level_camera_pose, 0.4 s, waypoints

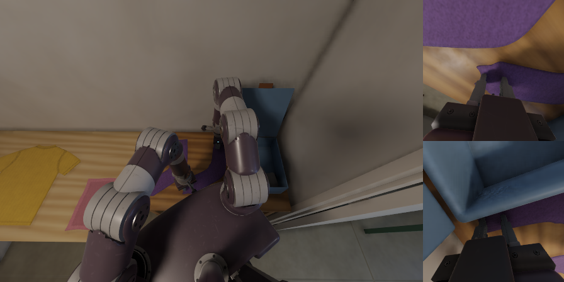R 41 857 511, 0 100 0, -15 0 -99, 32. L -126 857 251, 0 100 -1, 88 0 48, 32. Base. Head -33 58. Camera 872, 0 85 53, 100 0 0
R510714378500600500485500401032 L469714313500600499588500548032 B500500500 E500500

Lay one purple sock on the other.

R510715375500600499484499401022 L471715314500600499588501548022
